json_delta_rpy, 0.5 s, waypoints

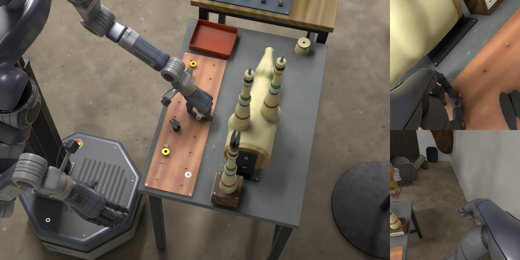R 351 -337 442, 25 43 -87, 87 -50 0, 96, tips 15 -12 123, 21 106 124, 4 106 125, -13 107 122, -28 104 102. L 466 196 -2, 0 0 -100, -97 25 0, 8, tips 18 -30 107, 18 -63 108, 6 -44 66, -10 -41 59, -21 -40 53. Base. Camera 685 -826 1847, -11 46 -88, 97 25 1

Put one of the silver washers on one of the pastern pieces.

{"right": {"position": {"x": -0.1, "y": 0.2, "z": 0.2}}, "left": {"position": {"x": 9.5, "y": -1.1, "z": 70.7}, "rotation": {"roll": -0.4, "pitch": -0.3, "yaw": 1.0}, "grip": 0.00, "thumb": {"thumb_x": -0.4, "thumb_y": -3.5, "thumb_z": -1.4}, "index": {"index_x": 0.8, "index_y": 5.0, "index_z": -2.0}, "middle": {"middle_x": 0.0, "middle_y": -1.0, "middle_z": -1.4}, "ring": {"ring_x": 0.1, "ring_y": -1.6, "ring_z": -1.5}, "little": {"little_x": 0.5, "little_y": 0.0, "little_z": -0.1}}}
